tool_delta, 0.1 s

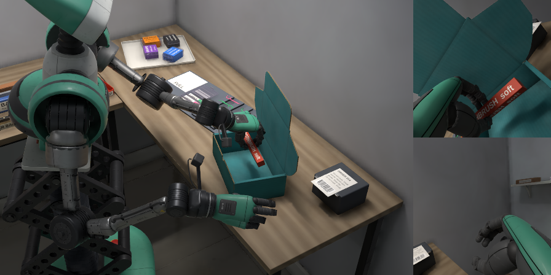R 145 926 932, 68 58 44, 71 -40 -57, 24, tips 15 27 124, 24 66 125, 6 66 125, -10 41 66, -21 39 59. L 138 995 1276, 16 94 29, -94 24 -26, 17, tips 16 -31 124, 23 -63 126, 7 -63 125, -10 -43 56, -22 -41 51. Base. Camera 1120, 0 61 80, 100 0 0

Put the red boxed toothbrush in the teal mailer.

R500500500500500500501t500500501i500500500m500500500r500499500l500500500 L501499504500500500486t502484495i500508498m500507497r500501500l501501501 B500500500
